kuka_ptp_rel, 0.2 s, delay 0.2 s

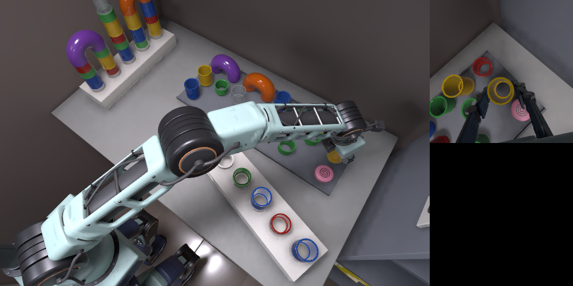R joints 22 60 -17 56 20 43 -10, 694 -386 86, 34 -20 -92, -50 -87 0, 54. Torso joints 391. Base. Camera 223 -290 827, 32 29 -90, 60 -80 -5

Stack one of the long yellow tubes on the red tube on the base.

PTP_REL {A1 1.67, A2 -7.60, A3 0.85, A4 10.79, A5 1.36, A6 -2.62, A7 -6.93}
GRIP(46.2)
